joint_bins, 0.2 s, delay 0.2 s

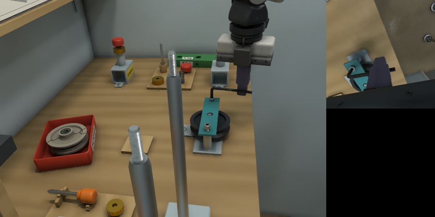R joints 51 85 -84 114 87 -98 -42, 693 37 86, 2 -1 -100, -97 -24 -1, 0. Torso joints 611. Base. Camera 458 614 421, 54 -66 -52, -80 -59 -8

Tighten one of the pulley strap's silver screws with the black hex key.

129 128 128 128 128 128 126 0 128 128 128 128
